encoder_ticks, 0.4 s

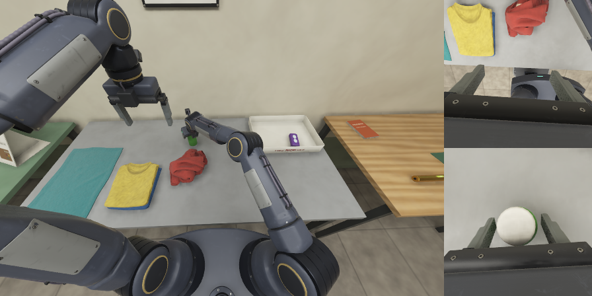R joints -28 82 11 37 -37 43 16, 685 188 77, 46 27 -85, 50 -86 0, 75. L joints -15 7 7 75 -20 105 18, 390 216 426, 0 0 -100, 0 -100 0, 110. Torso joints 500. Base. Head 0 50. Camera 50 2 709, 64 0 -77, 0 -100 0
1731,2976,2169,2470,1623,2539,2228,75,1877,2129,2124,2898,1819,3242,2249,110,500,0,0,2048,2049,2617

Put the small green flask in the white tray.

1729,2976,2165,2473,1620,2534,2232,15,1877,2129,2124,2898,1819,3242,2249,110,500,0,0,2048,2050,2615
